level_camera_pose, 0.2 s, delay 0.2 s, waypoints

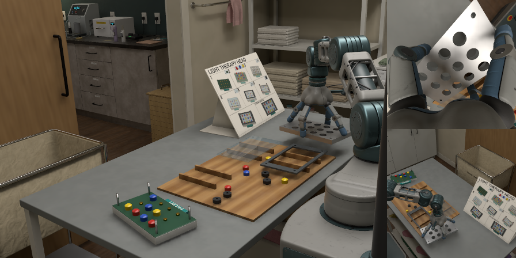R 413 558 1601, 0 100 -1, -76 -1 -65, 124, tips 0 -71 158, 115 0 146, 0 72 158, -116 0 145. Base. Camera 634, -2 32 95, 100 5 0
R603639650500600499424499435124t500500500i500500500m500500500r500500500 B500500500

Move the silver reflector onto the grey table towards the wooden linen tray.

R612650656500600500435500424110t500517500i495500504m500473500r506500504
